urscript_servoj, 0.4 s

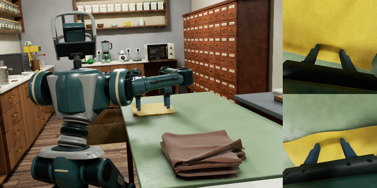R joints 97 61 -97 94 -87 90 -80, 480 -348 824, 1 0 -100, -93 -37 0, 58. L joints 89 -19 -85 59 86 -94 9, 419 -181 824, 0 0 -100, -93 -36 0, 57. Torso joints 238. Base. Camera -1273 -661 1238, 95 26 -18, 25 -97 -6
servoj([1.7001, 1.0701, -1.6844, 1.6387, -1.5122, 1.5625, -1.3880]) # right
rq_move(120) # right
servoj([1.5540, -0.3372, -1.4750, 1.0232, 1.5049, -1.6462, 0.1573]) # left
rq_move(123) # left
set_torso([0.238])
set_base([0.000, 0.000, 0.0000])

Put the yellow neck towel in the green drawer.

servoj([1.6839, 1.0687, -1.6876, 1.6364, -1.5201, 1.5467, -1.3884]) # right
servoj([1.5387, -0.3388, -1.4835, 1.0187, 1.4949, -1.6366, 0.1540]) # left
set_base([0.000, 0.000, 0.0003])
